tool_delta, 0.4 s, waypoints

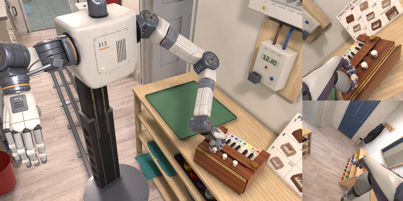R -282 479 439, 0 100 0, 37 0 -93, 96, tips 15 -12 123, 21 106 124, 4 106 125, -13 107 122, -28 104 102. L 310 917 804, 0 100 0, -89 0 -45, 15, tips 14 -30 124, 23 -60 125, 6 -60 125, -10 -43 55, -22 -42 50. Base. Camera 1056, 0 61 79, 100 0 0

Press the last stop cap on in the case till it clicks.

R501501500500500499500t500500500 L494493468500500499527t501511500i500485500m500485500r500501504l501502505 B500500500
